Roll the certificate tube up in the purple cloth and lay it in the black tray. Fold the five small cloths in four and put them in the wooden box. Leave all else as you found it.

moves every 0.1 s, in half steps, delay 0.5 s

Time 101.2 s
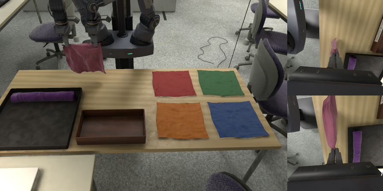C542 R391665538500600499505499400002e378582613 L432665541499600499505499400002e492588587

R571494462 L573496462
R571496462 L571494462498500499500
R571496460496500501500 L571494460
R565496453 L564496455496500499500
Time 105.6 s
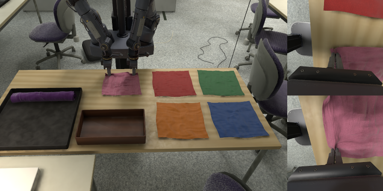C542 R442729555500600500505500400002e406601562 L484729557500600500505500400002e501596574

R500500500
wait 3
R500482494508500502500 L500482494508500500500
R500466487514500502500 L500466485516500501500
R500456479518500502500 L503456478518500502500
R502456473521500500500 L502456473518500502500
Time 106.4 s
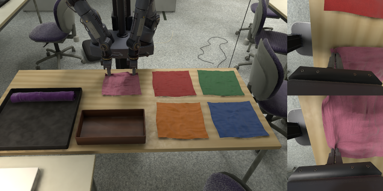C542 R442729555501600500505500400002e406602561 L484729557500600500505500400002e502596574

R502460467521500500500 L502458467520500502500
R501466463519500500500 L503466463521500500500
R504470455518500502500 L504470455519500500500
R504474453518500502500 L504476453518500502500e502524473
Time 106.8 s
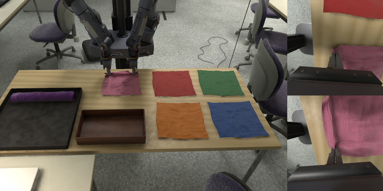C542 R442725553500600506505506400002e401602561 L484725555500600507505507400002e508596573

R504482449520500502500 L505482449518500502500e498532466
R504490449518500502500 L504490449519500500500
R502498446518500502500 L504496447519500500500
R502502446518500502500 L504502449518500502500
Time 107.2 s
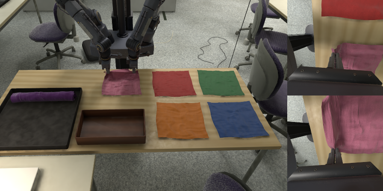C542 R443717545500598521505521402002e393605560 L485717548499598521505521402002e517597572

R502510448518500502500 L504510449518498502500
R504518449518500502500 L504518449519500500500
R504524455518500502500 L504524455519500500500
R502528459518500502500 L504528461516500501500
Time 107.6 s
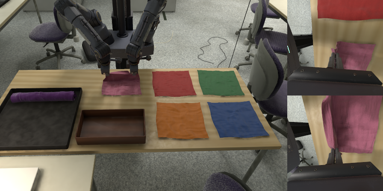C542 R444714534498594535505535406002e394612554 L485714536498594535505535406002e517603566

R503532465519500500500 L503534465518500502500
R503538470519500500500 L503538470518500502500
R501540475516500501500 L501540477519500500500
R501538484516500503500 L501538484517500499500
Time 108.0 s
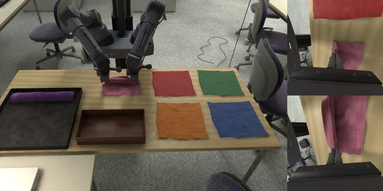C542 R444716524498589546504546411002e399624546 L486716527497589546505546412002e515616556

R500524494510500501500 L500526492
R500508500 L500508500502500501500
hold
hold
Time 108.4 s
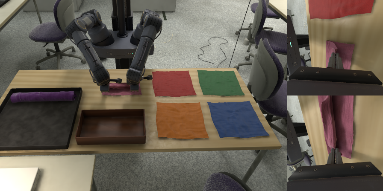C542 R445724515498580560504560420002e406640540 L487724518496580559504560420002e512633548

L502500501
hold
hold
hold
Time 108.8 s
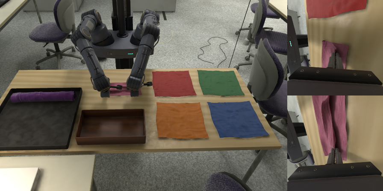C542 R445728513497576564504565424002e412651538 L487728516496576564504564424002e509645545

R499498502500500500518 L499496504500500500518
R499494502 L499494502
R499492502 L499490502
R500490500 L500490500
R501492498 L501494498
R500494494 L500496494
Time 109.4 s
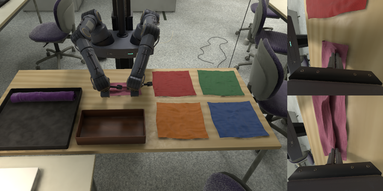C542 R445728513497576564504564424002e412651538 L487728516496576564504564424002e509645545

R500498485 L500496485
R501498477 L501496477
R503494471494500500500 L503496471494500500500
R501490469487500500500 L502492467488500498500
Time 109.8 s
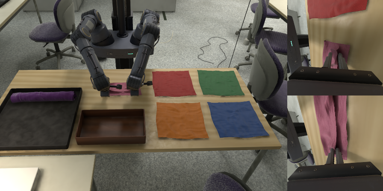C542 R445727513497576564504565424013e412650538 L487727516496576564504565424020e509645545

R500476466481500500500 L503476465482500498500
R502466467477500499500 L502466467477500499500
R502472480484500499500 L502472482484500499500
hold
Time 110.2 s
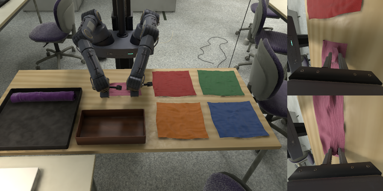C542 R445726510497576564504565424020e415653538 L487726513496576564504565424020e508649544

hold
hold
R499498504 L501498503
hold
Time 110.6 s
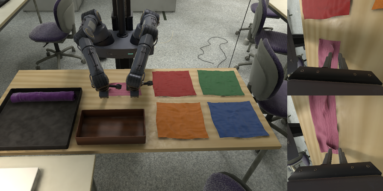C542 R446722502497584555504555417020e416650538 L488722505497583555505555417020e507645545

R497496503498500499500 L501492503496498499503
R497490503496500499500 L503480505490492497500
R494484505494500500503 L506466508485486493507
R492478506490500499500 L510454509480482490500
R489474507489500501505 L511450512478480489510
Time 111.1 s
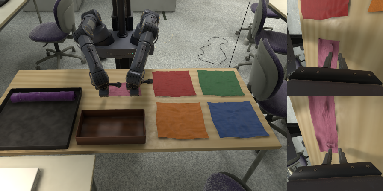C542 R446721501497585552504553415020e415648539 L487721504497585553505553415020e507644545

R489474507489500501500 L508456513480478490500
R491476508490500499500 L507466513484474491500
R489476507488500498500 L505478512490472493500
R489476507488500498504 L503488511494470494500
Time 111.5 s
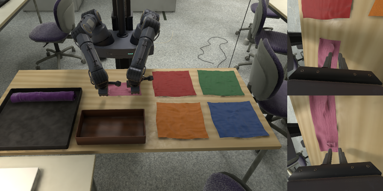C542 R445720501498586551504551414020e413644539 L488719505497587549509549413020e510635547

R491474508490500499500 L502492513494468494500
R491474508490500499503 L502492515494468494503
R491476510490500499500 L502492513493470496500
R488476511489500501503 L502492513494468494500
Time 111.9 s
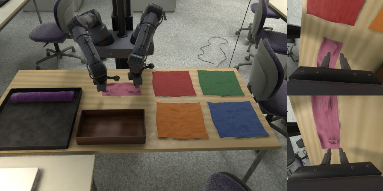C542 R443715503498590543505544410025e408635541 L490709507497594534529533410030e513619554

R489476513489500501500e476472517 L502492513494468494500
R489478513490500499503 L500492513494468494500
R489478515490500499500 L503494511494468494500
R489476515490500499504 L503492511494468494500
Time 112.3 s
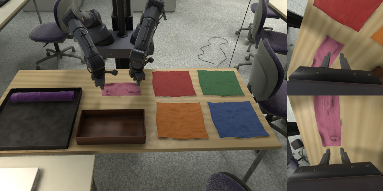C542 R441710504499593536505536407032e403627545 L491707509494596528550527418030e514612558

R489476515490500499500 L502492513492470493500
R487478515490500499503 L502492513492470493503
R488478517489500501500 L504492514493468496500
R488478517487500500503 L502492513493468496504
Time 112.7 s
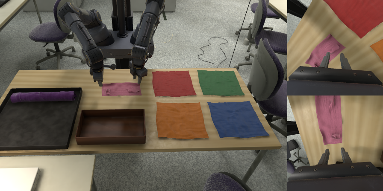C542 R439705506499596529505529404038e398620549 L491706512493597522568521430033e515607563

R491478516490500499500 L502492513494470494500
R489476515490500499504 L502492513494470494500
R489476515490500499500 L505492512494468494500
R489478515489500501503 L504492514494468494500
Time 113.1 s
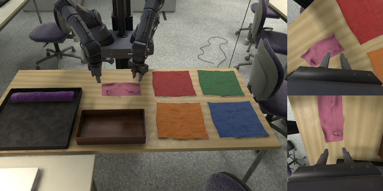C542 R437701508499597523505523403045e393613554 L491705514493598516582515444033e514602567

R489478515489500501500 L504492514494468494500
R489476515490500499504 L505494512494468494503
R489476515490500499500 L504492514494468494500
R489480513490500499500 L503492511493474496500
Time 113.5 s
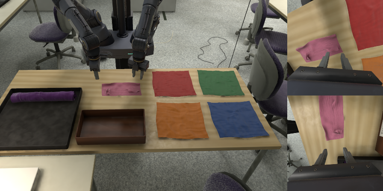C542 R434696512500599514505514401052e390606560 L492703516494599509594509467037e512597572

R494486511 L503494509495482496500
R498490508496500501500 L502498507499488497500
R499494504
L499498502500498500500
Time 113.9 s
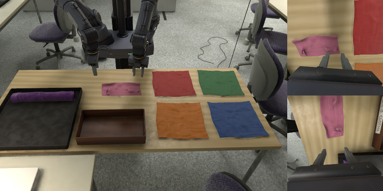C542 R432692514500600507505507400059e387600567 L493702518497600504599504486037e509594576

hold
hold
hold
R506506502500502500497 L499502502500508500497
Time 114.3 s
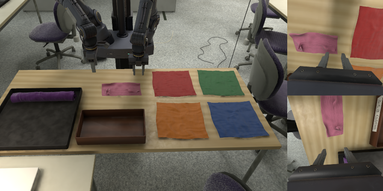C542 R430689517500600501505501400059e385597572 L493701520500600500600500504040e507591579

R512512502500506500490 L499504502500518500494
R518520503500508500500 L500508500500528500500
R522524503500510500484 L498508499500534500491
R524526503500512500500 L496510501500536500500
R523524501500512500486 L497510501498536499500
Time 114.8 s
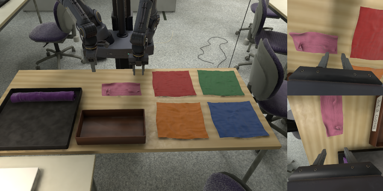C542 R430688517500600500505500400059e385596572 L493701520500600500600500505040e507591579

R522524503498510499500 L497510503500536500500
R522526503498510499494 L497508501500536500492
R524526503500512500500 L496510501499536502500
R525526501500512500493 L497510501500536500496
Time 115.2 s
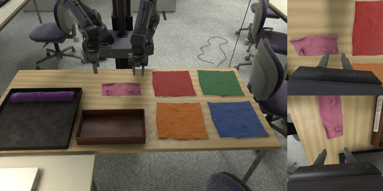C542 R432692517500600500501500400057e387598569 L493702520500600500600500490040e508592578

R525524501500510500500 L497510501500536500500
R522524503500510500493 L496508501500536500496
R522526503500510500500 L496510501500536500500
R523526501500510500494 L497510501500536500497
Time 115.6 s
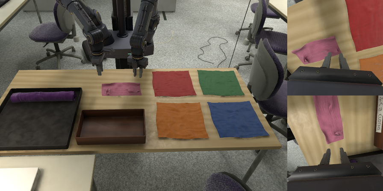C542 R438698517500600500492500400030e391600566 L492705520500600500592500461024e510594576

R523526501498512499500 L497510501500536500500e503508490
R522524503498512499497 L497508501500536500497e502506492
R520524504500510500500 L496508501499536502500
R516528503500510500495 L496508501499536502500
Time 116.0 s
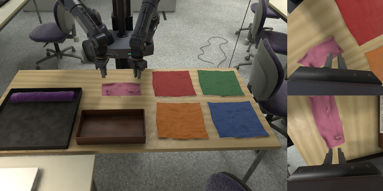C542 R443704517500600500484500401016e395602562 L491707520500600500579500438016e512595574

R512530502 L497510501500534500500
R510530501 L496510501498536499496
R506530502 L496512501498536499500
R502532501 L497518501500534500495
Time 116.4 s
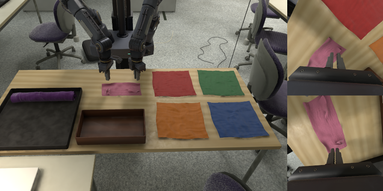C542 R448709517500600500476500403003e400604559 L491709520500600500560500420010e513597572

R499534502500502500500 L497538501500524500500
R499532502 L499558502
R499526502500500500500 L499560502500504500500
R500520500 L499544502
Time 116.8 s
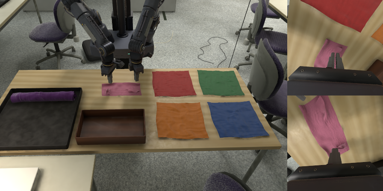C542 R450716517500600500471500404000e403608556 L490712519499600500537500407002e515598570

R499522502 L499536502
R499526502 L501530503
R499518502 L501518503
hold
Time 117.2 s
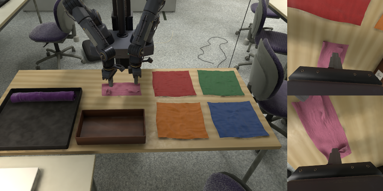C542 R451723517500600500470500404000e405611553 L489720519500600500520500402000e515603566

L499498502
hold
hold
hold
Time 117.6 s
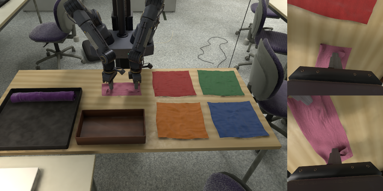C542 R451727517500600500471500404000e407614551 L489728520499600500519500402000e514608562

hold
L497498501
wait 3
R501504503 L499504502
R501508503 L499508502
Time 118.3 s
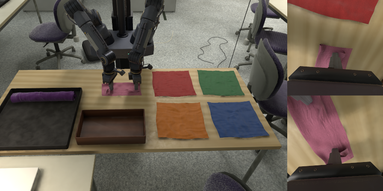C542 R451729517500600500471500404000e407615551 L489729519499600500519500402000e514608561

R499506502 L502508501
R499502502500500500511 L502504501500500500511
R499502502
hold
hold
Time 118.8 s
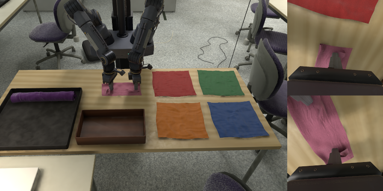C542 R451729517500600500471500404000e407615551 L489729519499600500519500402000e513608561

hold
hold
hold
hold
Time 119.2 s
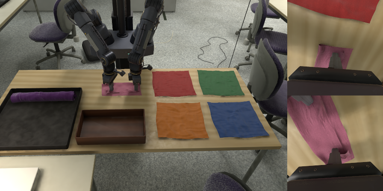C542 R451730517500600500471500404000e407615550 L489730519499600500519500402000e513609560

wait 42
R500502500500500500508 L500500500500500500508
R499502497 L501500498
R495500494500500500517 L502502494500500500517
R496500492 L502500492
R497502491500500500515 L502500492500500500516
R497502491 L501502490
R496500492500500500509 L501500490500500500509
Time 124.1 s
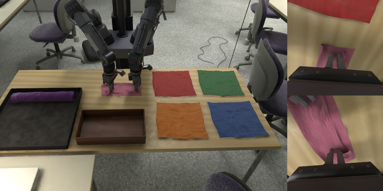C542 R451730517500600500471500404011e407615550 L489730519500600500519500402011e513609560

R496500492497500501500 L502500492496500499500
R496500492495500503509 L502500492494500498509
R496498492493500502500 L502498492494500500500
R496498492494500500509 L502500492494500500509
